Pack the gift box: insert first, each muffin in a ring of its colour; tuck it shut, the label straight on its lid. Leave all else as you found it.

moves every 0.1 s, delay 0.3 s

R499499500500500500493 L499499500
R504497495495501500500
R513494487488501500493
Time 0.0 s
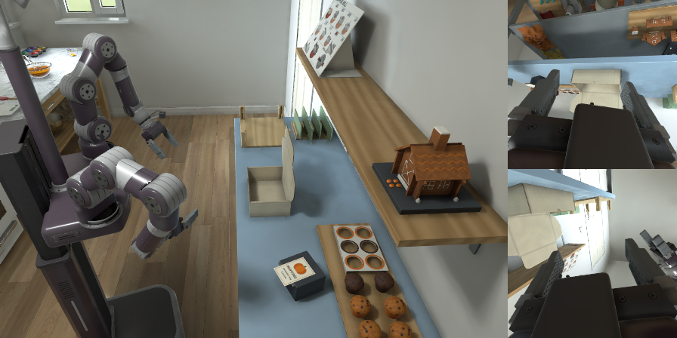C536 R435713483532520592405508531094e443640416 L408702563558579480532501595094e363590558

R518491482483502499500
R518490481481502499493
R518490481481502500500
R519490480481502500493
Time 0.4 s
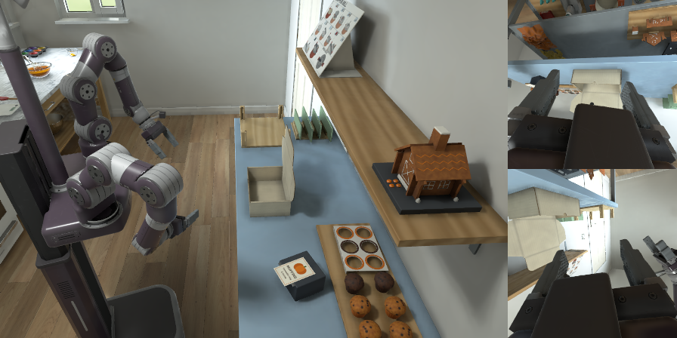C536 R438711480533531589406512531080e441632416 L408702563558579480532501595094e362590558

R519490479481502499500
R519490480482502499493
R520489480482502500500e472467522
R519489479481502500492e472470523
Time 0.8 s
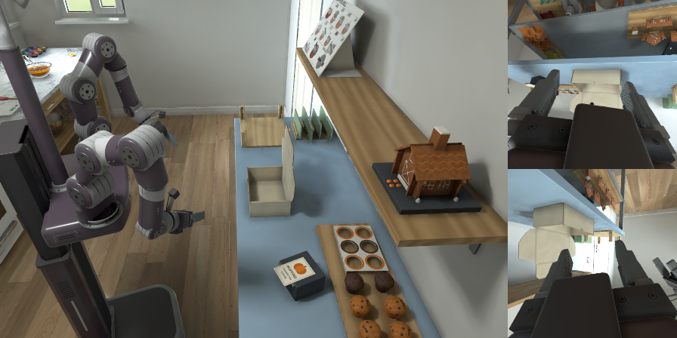C536 R448707470537557573407523529066e430606425 L408702563558579480532501595094e362590558

R519489479481503499500e474474521
R519489479481503499493e477480518
R519489478481502500500
R518489478481502500493
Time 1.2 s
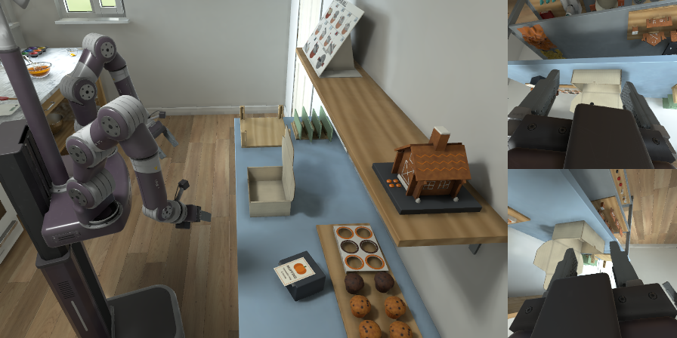C536 R455703462539573556408530525051e421595432 L408702563558579480532501595094e362590558

R518489478481502499500
R518488478481502499500
R514491484480489496500
R506496493478468493500
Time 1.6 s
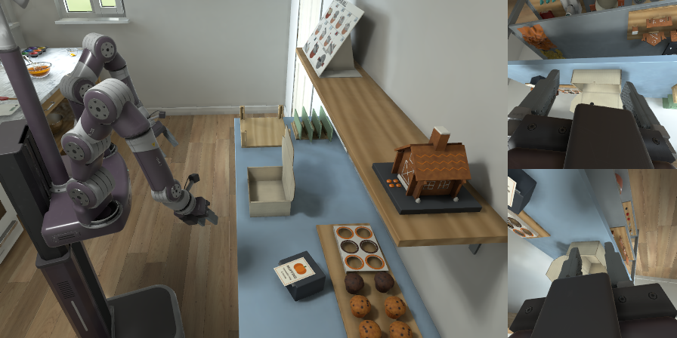C536 R463699453541585533409537519037e413588439 L408702563558579480532501595094e362590558

R501498499477455491500
R499499500477451490500
R498500500477451490500
R498500500477450490500
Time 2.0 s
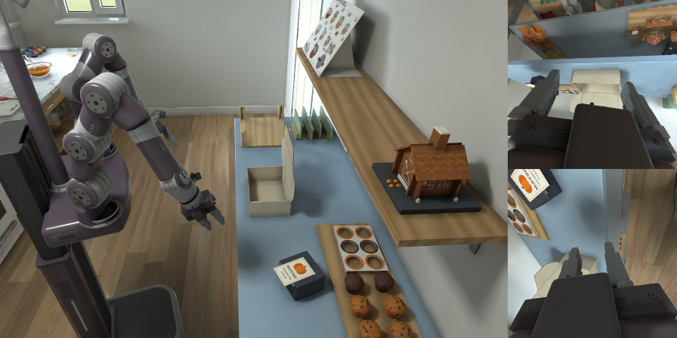C536 R469696447542589518413545479037e410585442 L408702563558579480532501595094e362590558

R499499500476451490500
R500499500476451490500
R499500500477451491500
R499500500477451491500
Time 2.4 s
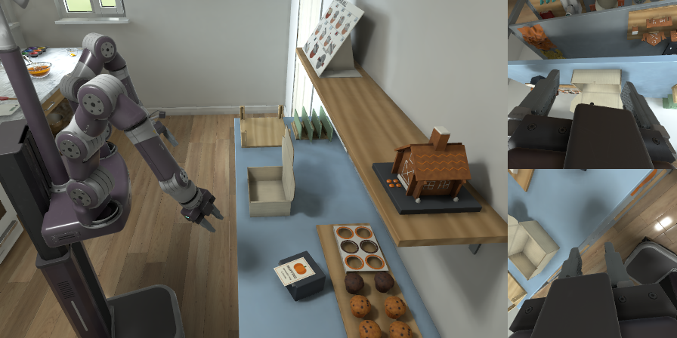C536 R468696447542589518461536415037e408586442 L408702563558579480532501595094e362590558

R499499500483464493500
R499499500492483497500
hold
hold
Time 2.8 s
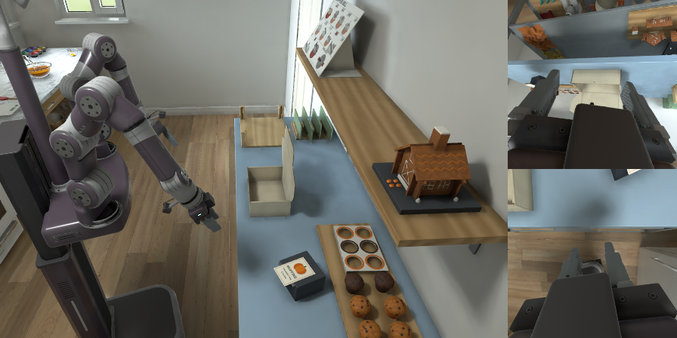C536 R468696447542589518532504405037e406588443 L408702563558579480532501595094e362590558

B500499501
B502496507
B505490519
B508483532
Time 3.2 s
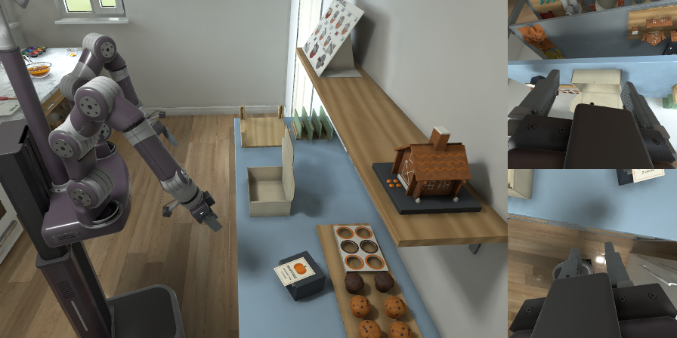C536 R468696447541589518540500408037e406588443 L408702563558579480532501595094e362590558

L502500498 B512476543
B515471553
B517467562
B519463569
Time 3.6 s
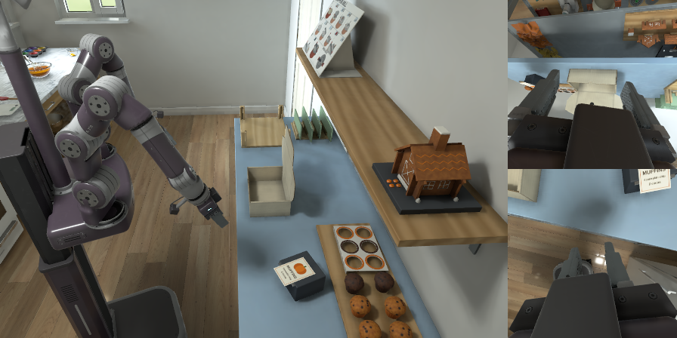C536 R474696452540589521546500411037e411588443 L406702563559579484525501597094e362590555

B521460574
B522459577
B522460577
B521461575
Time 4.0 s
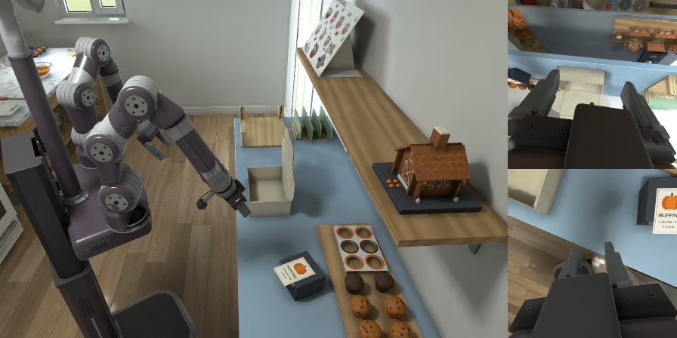C536 R492696465535589528562500421037e430588444 L404702561561579495506501600094e361590546

B520462571
B518465565
B516470557
B513475546
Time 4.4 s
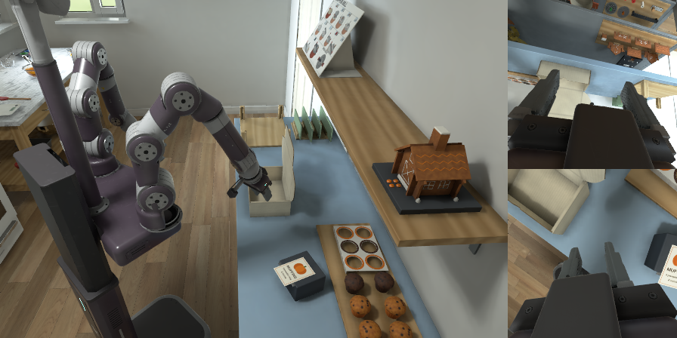C536 R510696488527589536580500439037e458588454 L401702559560579511481501598094e363590532

B510481535
B506488523
B502494511
hold
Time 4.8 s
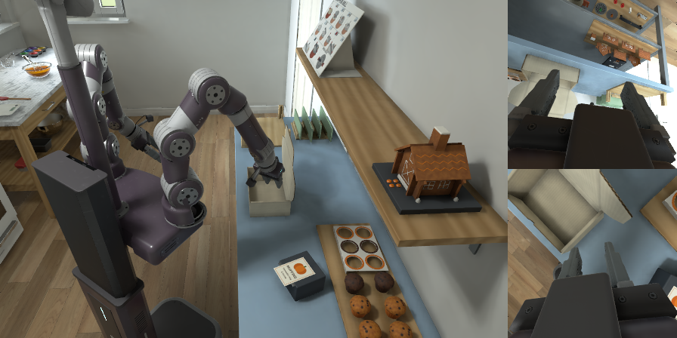C536 R518696502522589539587501451037e469588460 L400702557558579519468501595094e365590527

hold
hold
hold
hold
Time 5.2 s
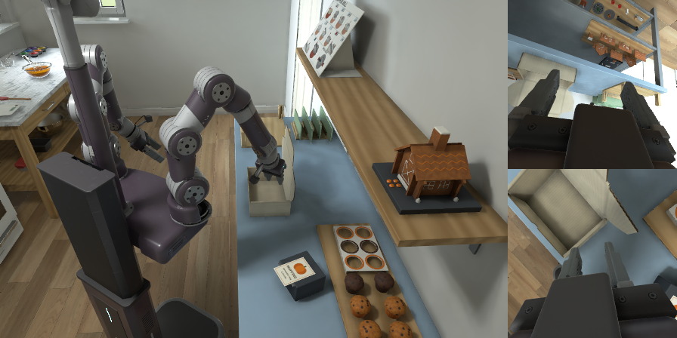C536 R518696505521589540589500453037e472588463 L399702557558579521465501594094e366590525

R500501500 L500501500
R499505499e500506500 L499505499e500506500
R499513499e500514500 L499513499e500514499
R499520499e501521500 L500520499e500521501
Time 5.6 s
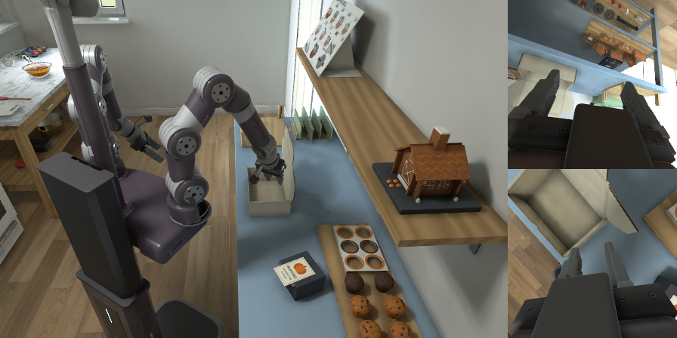C536 R518696505521589540588500453037e472588463 L399702557558579521465501594094e366590525

R500526500e502525501 L500526500e500525504
R500525500e501525501 L500525500e500525503
R500522500e500523500 L500522499e500523500
R500520499e500521500 L499520499e500521499
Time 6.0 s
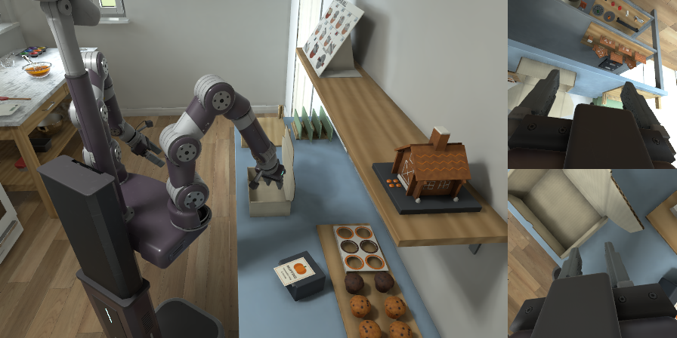C536 R518703505521589540588500453037e473593463 L399709557558579521465501594094e366596525

R499521499e500522500 L499521499e500522500
R499521499e500522500 L500521500e500522500
R500519499e499521499 L500520500e500520499
R500515499e498517499 L500515500e500517495
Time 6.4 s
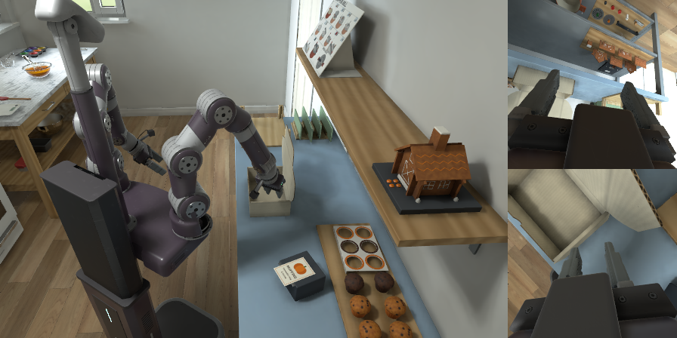C536 R518713505521589540588500453037e473603463 L399719557558579521465501594094e366606526

R500507500e498509499 Le500509494
L499501499
hold
hold
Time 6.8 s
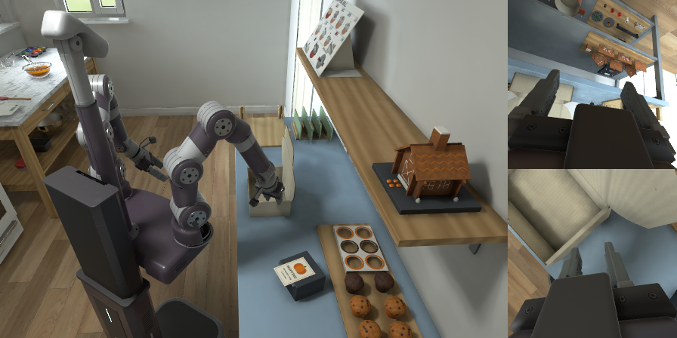C536 R518721505521589540588500453037e473612463 L399727557558579521465501594094e366615525

hold
R505499485498507497500 L491506498501504506500
R511498470496514495500 L481511496502508513496
R513498464496517495500 L476512496503509516500
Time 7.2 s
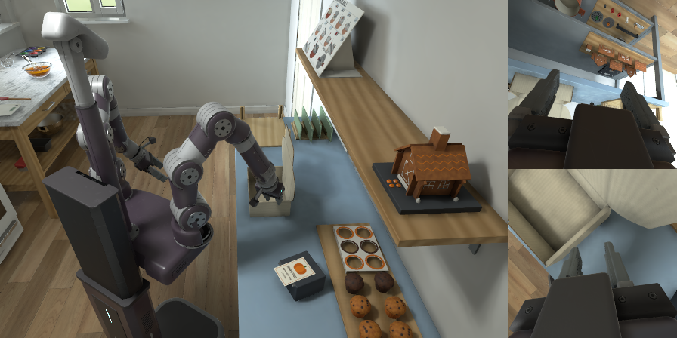C536 R518721505521589540588500453037e472613463 L399727557558579521465501594094e366615525

R513498463495516496500 L476512496503509516500
R515498461494516497500 L475511497503509516500
R519499460494517497500 L475509499503510516496
R526500461494518497500 L474508501503510516500
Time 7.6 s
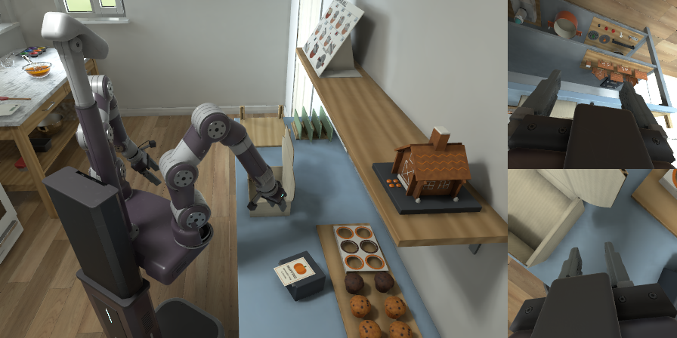C536 R523720494533589531578493438037e469612459 L391732556545587518476493597090e366615524

R533500462494519498500 L473506501503510516500
R542501466494518498500 L473504502503510517500
R549502471494517498500 L473503503503510517497
R552503477495515497500 L473502505503509517500
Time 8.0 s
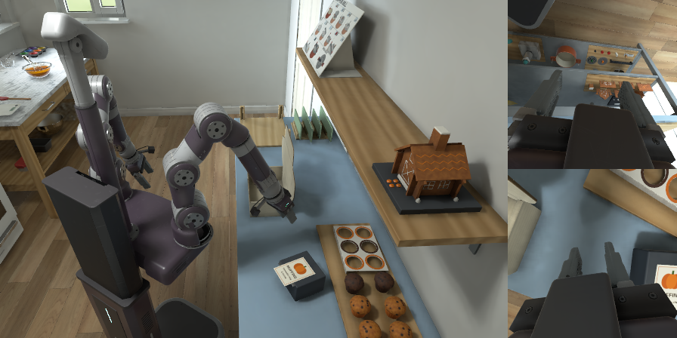C536 R533720477542589514560484421037e471611457 L380735555527595516494485599086e366615524

R551503482496513497500 L473500506503509517500
R549500487498511497500 L472498506503510516500
R549500489499510497500 L472496507503510516496
R550501489499509496500 L473495508503510516500
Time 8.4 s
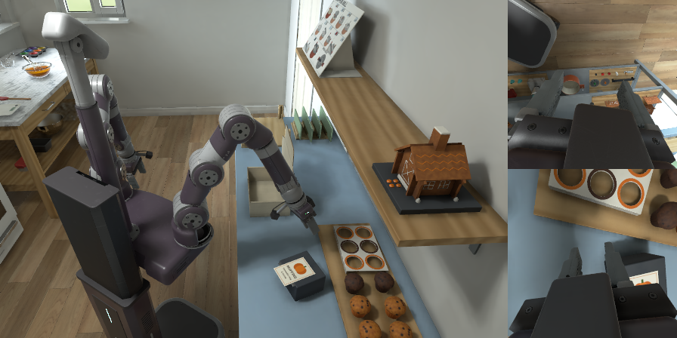C536 R556722465546589496537476410037e490614459 L367737557504598519514481597083e366614524

R551502489500510497500 L475493509503510516500
R550505490502511499500 L477492511503511515500
R547508493504512502500 L481491513503512514495
R541511495507512505500 L487491514504514512500
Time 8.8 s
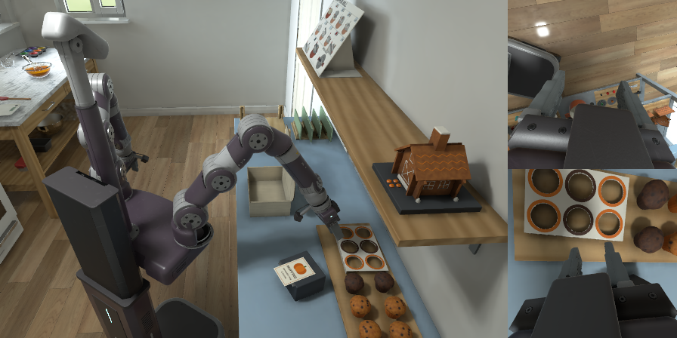C536 R574723461548587489525475407037e499620459 L357735560487597523531482593079e366613525

R536512498510511507500 L493491516504516510497
R533513501514508506500 L498492516504517507500
R529512502515505504500 L501492515504515505500
R517506502510503502500 L501495508502509503500
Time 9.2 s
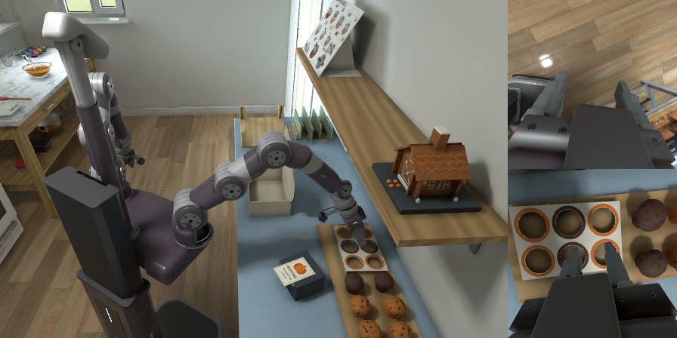C536 R593727459540591488509483402037e512633459 L351731566475592531552485584071e367613525

R505501501505501500500
hold
L498501500
hold
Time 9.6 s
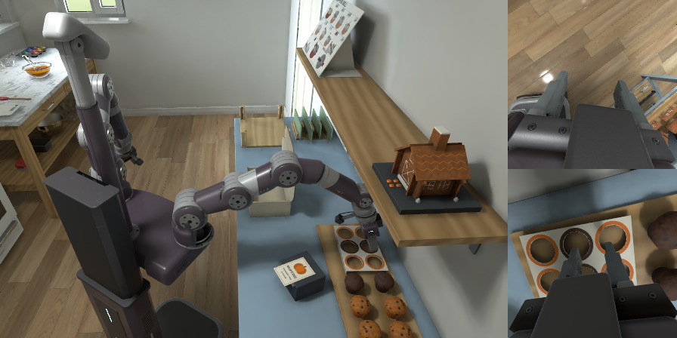C536 R603732459534594500502499400037e521647455 L351729571475588539567486573071e367613523

hold
hold
R498498499 L498499499
hold
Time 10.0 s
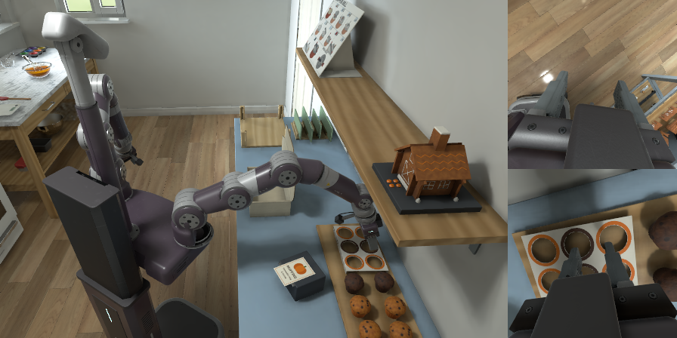C536 R603732459534594501503500400037e521647455 L351729572475589539567486573071e367613523

hold
hold
R502512499 L502497507502508502497
R505526498 L506495513503515503500
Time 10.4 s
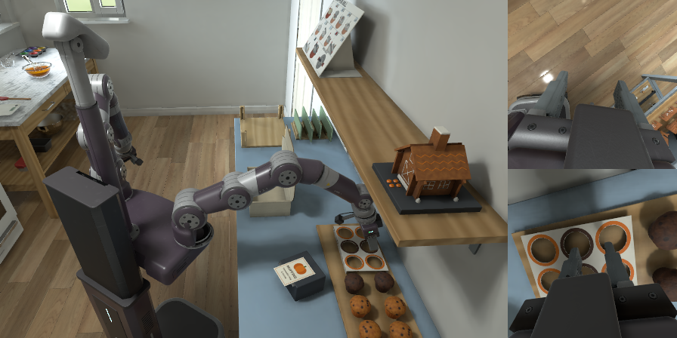C536 R603731459534594501503500400037e521647454 L351729571475589539567486573071e367613523

R505530497 L509493515503518504497
R505526497 L510492515503518504500e500501496
R503521499 L511493514504518503500e500500498
R502515500500499500497 L512494512504518503497e500500499
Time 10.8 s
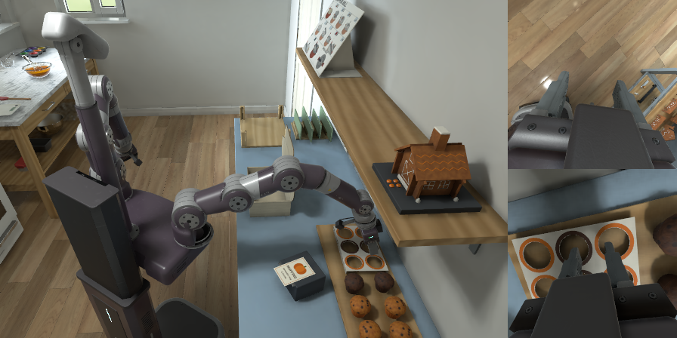C536 R605739459534594501503500400037e523651454 L353728575478587545577487562065e367614521

R500507500e502509500 L513493512503518503500e500498502
R500501500500500499497 L514493510503517502500e500497502
R499500500 L509496506502511501500
R499500500500500500497
